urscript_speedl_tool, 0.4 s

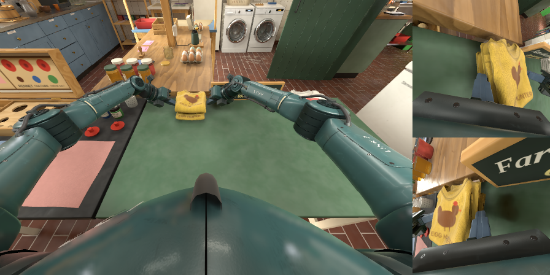R 16 426 594, -58 70 42, 82 50 28, 0. L -162 430 588, 57 71 42, 82 -49 -28, 0. Base. Head 0 50. Camera 464, 0 77 64, 100 0 0

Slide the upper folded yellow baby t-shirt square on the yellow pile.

speedl(in_tool([-0.013, -0.004, -0.010, 0.00, 0.00, 0.00]), a=5) # right
rq_move(255) # right
speedl(in_tool([-0.012, 0.006, -0.007, 0.00, 0.00, 0.00]), a=5) # left
rq_move(254) # left
set_base([0.000, 0.000, 0.000])
set_head([0.00, 0.00])
